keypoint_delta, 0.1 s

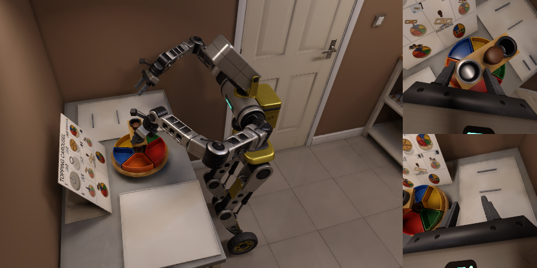R -300 951 1370, -66 70 -28, -39 0 92, 51. L -252 968 1029, -51 82 26, 47 1 88, 65. Base. Camera 1188, 2 68 74, 100 -3 0

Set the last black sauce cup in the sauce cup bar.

L500489499503500505498500496 B500500500
